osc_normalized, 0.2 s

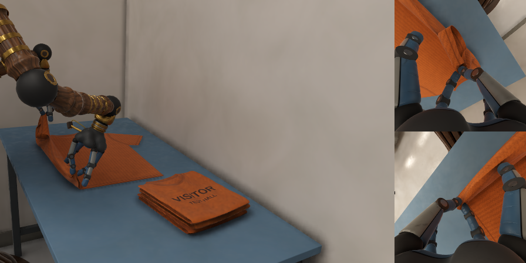R 407 -249 873, -48 0 -87, 87 0 -48, 0, tips 0 -8 180, 116 0 177, 0 12 178, -115 0 177. L 406 251 977, 0 0 -100, -100 0 0, 0, tips 0 6 180, 115 0 177, 0 -12 180, -115 0 177. Base. Camera 21 -1631 1489, 53 79 -30, 84 -54 7

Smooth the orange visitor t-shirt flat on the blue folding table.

[0.045, -0.004, -0.007, 0.004, 0.086, -0.014, 1.00, 0.000, 0.000, 0.000, 0.000, 0.000, 0.000, 0.000, 0.000, 0.000, 0.000, 0.000, 0.000, 0.113, 0.007, -0.021, 0.007, 0.028, -0.013, 1.00, 0.000, 0.000, 0.000, 0.000, 0.000, 0.000, 0.000, 0.000, 0.000, 0.000, 0.000, 0.000, 0.000, 0.000, 0.000]
